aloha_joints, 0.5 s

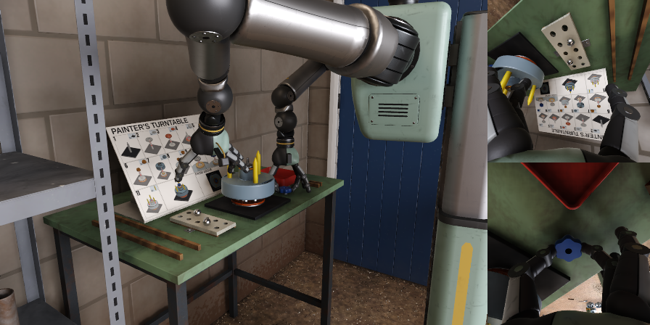R joints 97 46 -124 121 -62 -10 -52, 409 -227 22, 0 0 -100, -83 -56 0, 33, tips 0 -27 144, 23 77 145, 0 24 146, -23 77 145. L joints 113 63 -121 133 -45 -11 23, 484 170 170, 36 -38 -85, 67 74 -4, 122, tips 0 71 145, 23 -102 129, 0 -69 147, -23 -102 129. Torso joints 759. Base. Camera -15 979 425, 42 -87 -24, -90 -43 -1
[1.964, 1.094, -2.117, 2.316, -0.786, -0.191, 0.396, 0.97, 0.000, 0.071, 0.145, 0.023, -0.102, 0.129, 0.000, -0.069, 0.147, -0.023, -0.102, 0.129, 1.684, 0.794, -2.157, 2.108, -1.088, -0.178, -0.915, 0.26, 0.000, -0.027, 0.144, 0.023, 0.077, 0.145, 0.000, 0.024, 0.146, -0.023, 0.077, 0.145, 0.759, 0.000, 0.000, 0.000]

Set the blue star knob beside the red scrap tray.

[1.964, 1.093, -2.116, 2.315, -0.786, -0.190, 0.397, 0.97, 0.000, 0.071, 0.145, 0.023, -0.102, 0.129, 0.000, -0.069, 0.147, -0.023, -0.102, 0.129, 1.680, 0.796, -2.157, 2.106, -1.085, -0.183, -0.921, 0.28, 0.000, -0.028, 0.144, 0.023, 0.078, 0.145, 0.000, 0.025, 0.147, -0.023, 0.077, 0.146, 0.758, 0.000, 0.000, 0.000]
